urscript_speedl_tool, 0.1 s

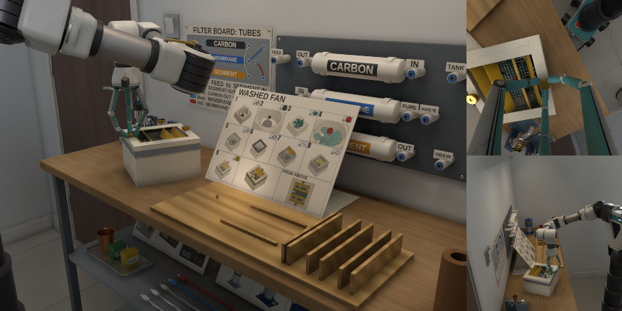R -315 375 1319, 0 100 0, -95 0 32, 18, tips 0 -15 198, 15 5 198, -12 9 198. Base. Camera 513, 0 32 95, 100 1 0

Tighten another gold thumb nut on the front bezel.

speedl(in_tool([0.000, 0.000, 0.000, -0.01, 0.02, 0.49]), a=5)
rq_move(221)
set_thumb([0.000, -0.039, 0.016])
set_index([0.035, 0.028, 0.025])
set_middle([-0.044, 0.018, 0.029])
set_base([0.000, 0.000, 0.00])
